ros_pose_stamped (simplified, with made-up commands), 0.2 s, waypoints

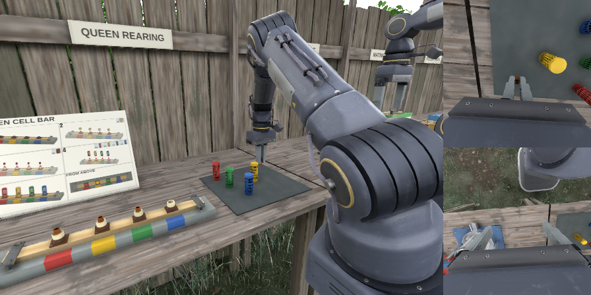R 279 -282 265, 0 0 -100, 0 100 0, 110. L 549 7 54, 0 0 -100, 0 100 0, 11. Base. Camera -71 500 339, 85 -44 -28, -47 -88 -3
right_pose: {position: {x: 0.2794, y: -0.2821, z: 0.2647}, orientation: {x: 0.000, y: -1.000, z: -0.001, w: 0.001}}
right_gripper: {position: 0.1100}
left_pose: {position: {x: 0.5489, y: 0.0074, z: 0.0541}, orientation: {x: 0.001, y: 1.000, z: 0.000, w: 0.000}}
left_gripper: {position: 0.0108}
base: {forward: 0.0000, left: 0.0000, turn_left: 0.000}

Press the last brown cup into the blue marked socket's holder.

right_pose: {position: {x: 0.2791, y: -0.2818, z: 0.2649}, orientation: {x: 0.000, y: -1.000, z: 0.000, w: 0.000}}
left_pose: {position: {x: 0.5402, y: 0.0335, z: 0.0914}, orientation: {x: 0.002, y: 1.000, z: 0.000, w: -0.001}}
left_gripper: {position: 0.0060}
base: {forward: -0.0001, left: 0.0000, turn_left: 0.000}
